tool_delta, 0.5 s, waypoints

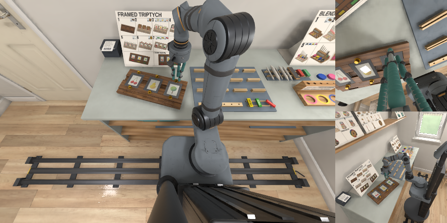R 57 502 498, -1 100 0, 98 1 21, 26. Base. Camera 564, 0 89 46, 100 0 0

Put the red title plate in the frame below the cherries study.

R456586462504499543547 B500501500
